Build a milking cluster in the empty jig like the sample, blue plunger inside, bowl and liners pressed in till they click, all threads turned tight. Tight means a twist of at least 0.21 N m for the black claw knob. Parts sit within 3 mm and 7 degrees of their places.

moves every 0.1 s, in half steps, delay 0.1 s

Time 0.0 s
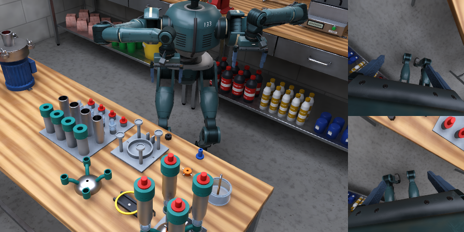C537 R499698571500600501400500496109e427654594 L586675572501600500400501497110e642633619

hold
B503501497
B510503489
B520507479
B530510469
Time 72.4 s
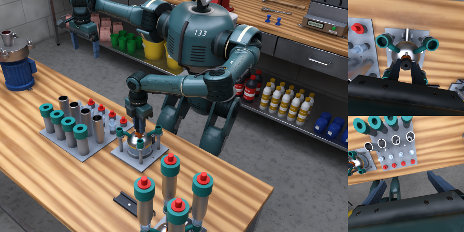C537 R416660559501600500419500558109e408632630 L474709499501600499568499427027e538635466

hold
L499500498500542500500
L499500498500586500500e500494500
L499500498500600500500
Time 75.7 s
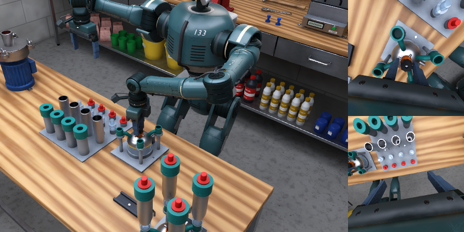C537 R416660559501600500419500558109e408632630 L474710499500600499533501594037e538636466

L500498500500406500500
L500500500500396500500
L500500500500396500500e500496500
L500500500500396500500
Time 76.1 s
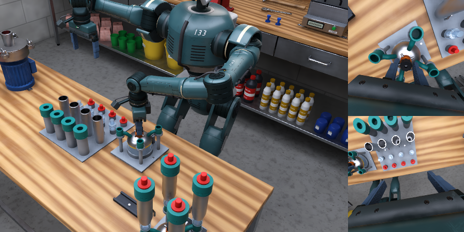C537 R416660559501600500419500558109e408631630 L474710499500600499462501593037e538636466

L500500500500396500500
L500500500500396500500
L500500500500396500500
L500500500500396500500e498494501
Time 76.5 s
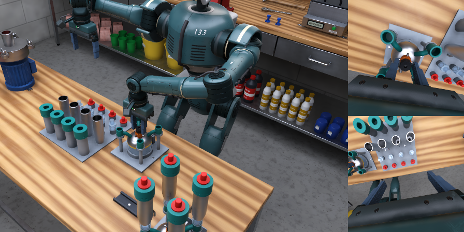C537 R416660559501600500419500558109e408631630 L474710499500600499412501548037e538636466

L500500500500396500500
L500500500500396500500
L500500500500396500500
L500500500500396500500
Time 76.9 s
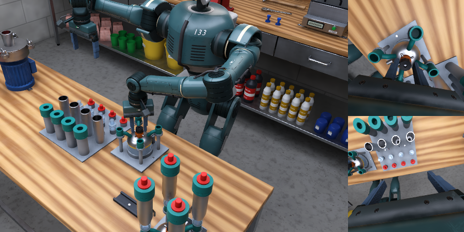C537 R416660559501600500419500558109e408631630 L474710499500600499407500462037e538636466

L500500500500396500500
L500500500500396500500e498490501
L500498500500396500500
L500498500500396500500
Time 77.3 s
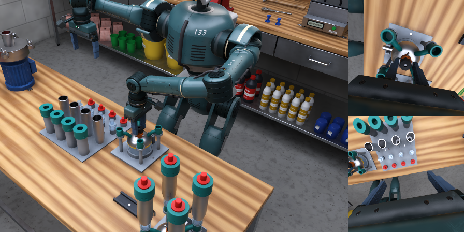C537 R416660559501600500419500558109e408631630 L474710499501600499452499412037e538635466

L500500500500396500500
L500500500500396500500
L500500500500398500500
L500500500500398500500
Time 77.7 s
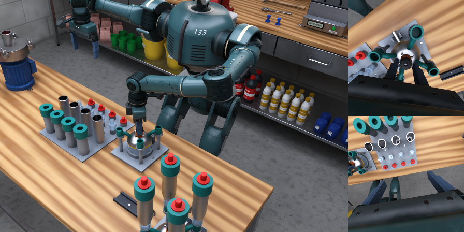C537 R416660559501600500419500558109e408631630 L474709499500600499538499407037e538634466

L500500500500396500500
L500500500500396500500
L500500500500396500500
L500500500500396500500e498494501
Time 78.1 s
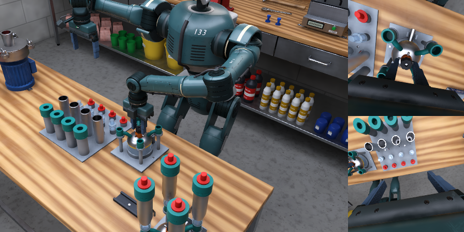C537 R416660559501600500419500558109e408631630 L474709499500600499588499452037e538635466

L500500500500396500500
L501500502500396500500
L500500500500420500500
L500500500500462500500
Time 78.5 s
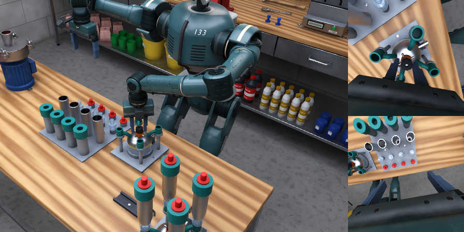C537 R416660559501600500419500558109e408631630 L474709499500600499594501535037e538634466

L500500500500490500500
hold
L500500500500500500487
hold
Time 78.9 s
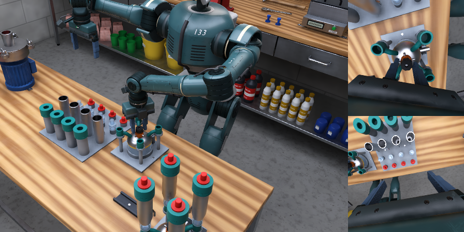C537 R416660559501600500419500558109e408631630 L474709499500600499590501544037e538634466

hold
hold
hold
hold
L496500498500526500500
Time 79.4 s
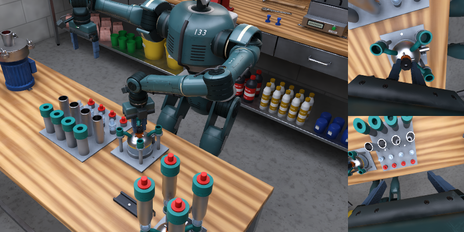C537 R416660559501600500419500558109e408631630 L474709499500600499590500544027e538634466

L496500498500570500500
L496500498500600500500
L496500498500610500500e500498500
L496500498500612500500
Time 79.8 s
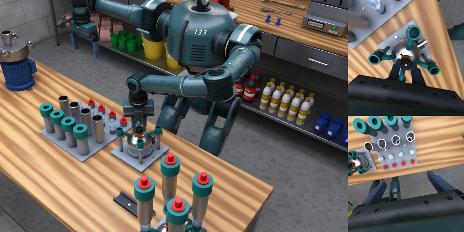C537 R416660559501600500419500558109e408631630 L474709499500600499600500502027e538634466

L496500498500612500500
L496500498500612500500
L496500498500612500500
L496500498501612502500
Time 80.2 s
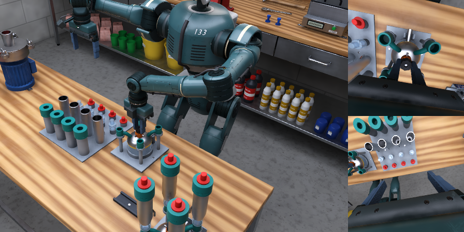C537 R416660559501600500419500558109e408631630 L474709499501600499569499427027e538635467

L496500498501614502500
L496500498500614503500e498494501
L496500498501612502500
L496500498500612500500
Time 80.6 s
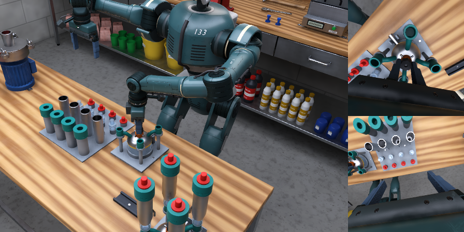C537 R416660559501600500419500558109e408631630 L474709499501600499481499402027e538635467

L496500498501612502500
L496500498501612502500
L496500498501612502500
L496500498501614502500
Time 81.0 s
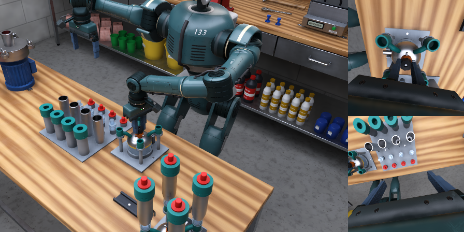C537 R416660559501600500419500558109e408631630 L474710499501600499421500439027e538635466

L496500498501614502500
L496500498500612500500
L496500498500612500500e500498500
L496500498501612502500
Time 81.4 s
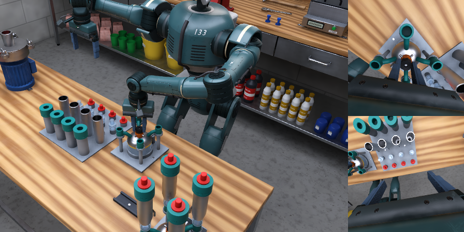C537 R416660559501600500419500558109e408631630 L474710499501600499402501519027e538636466

L496500498500612500500
L496500498500612500500
L496500498501612502500
L496500498501612502500e498494501
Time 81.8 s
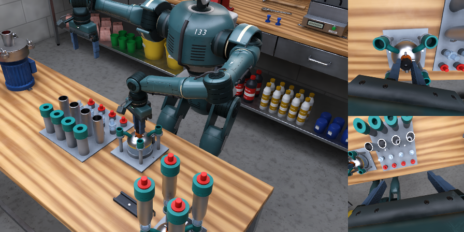C537 R416660559501600500419500558109e408631630 L474710499501600499457501590027e538637466

L496500498500614500500
L496500498500588500500
L496500498501542502500
L496500498501512502500
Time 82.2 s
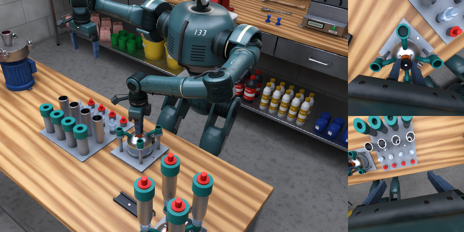C537 R416660559501600500419500558109e408632630 L474710499501600499524501597027e538636466

hold
hold
L496500498500500500510
hold
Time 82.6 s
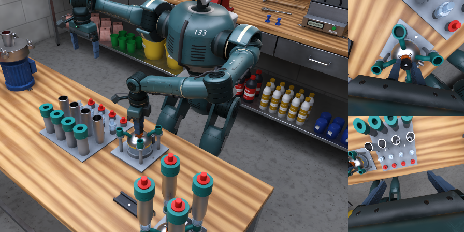C537 R416660559501600500419500558109e408632630 L474710499501600499526501596028e538636466

hold
hold
L501500502501478502500
L500500500500436500500
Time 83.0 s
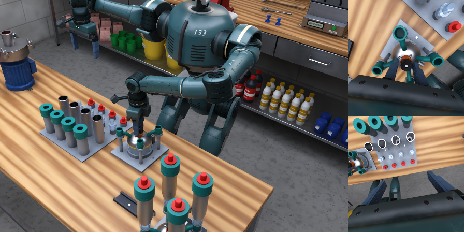C537 R416660559501600500419500558109e408632630 L473710499501600499526501596037e538636466

L500500500500406500500
L500500500500398500500
L502500499500396500500
L500500500500396500500
